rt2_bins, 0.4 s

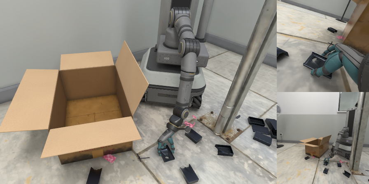R 576 0 11, 45 20 -87, 43 -91 1, 38, tips 16 3 105, 14 70 106, 5 37 58. Camera 1143 -77 784, -80 -10 -59, -15 99 3

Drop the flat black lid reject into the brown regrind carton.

0 122 126 153 128 128 128 189 128 129 128 129 126 128 128 128 126
